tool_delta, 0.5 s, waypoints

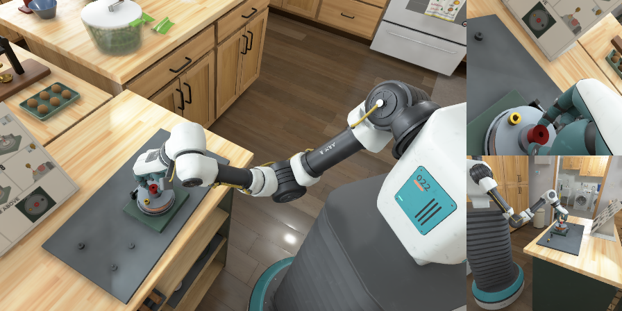R -173 700 454, 0 100 0, -98 0 20, 9, tips 16 30 124, 16 63 126, 7 45 70, -10 42 62, -22 40 56. Camera 798, 4 77 63, 100 -6 0

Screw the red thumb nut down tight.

R501500500500500500505t489498500i510503500m500500499r500500499l500500500
